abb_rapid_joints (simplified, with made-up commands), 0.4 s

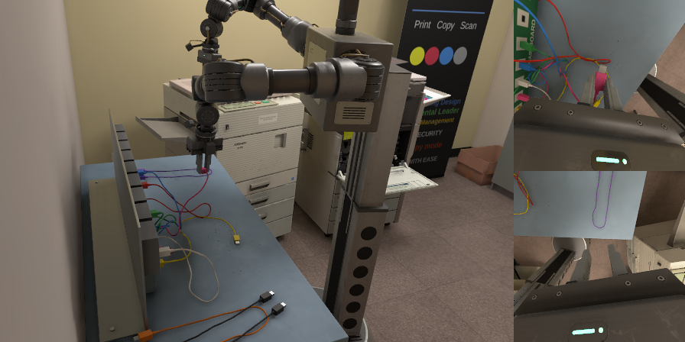R joints 127 46 -120 117 -72 18 129, 480 -321 393, 7 5 -100, 50 -87 -1, 32. L joints 90 13 -107 100 -67 -5 112, 497 69 195, 6 -10 -99, -90 -44 0, 17. Torso joints 919. Base. Camera 497 1330 789, -13 -89 -43, -99 12 6
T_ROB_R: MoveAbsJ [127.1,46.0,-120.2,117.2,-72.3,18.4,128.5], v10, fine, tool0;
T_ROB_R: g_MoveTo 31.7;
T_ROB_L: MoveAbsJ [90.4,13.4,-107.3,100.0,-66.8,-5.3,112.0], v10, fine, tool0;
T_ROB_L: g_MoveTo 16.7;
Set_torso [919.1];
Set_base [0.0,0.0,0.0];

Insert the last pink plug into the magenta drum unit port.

T_ROB_L: MoveAbsJ [91.8,20.8,-105.5,101.1,-69.7,-7.6,138.1], v200, fine, tool0;
T_ROB_L: g_MoveTo 0.0;
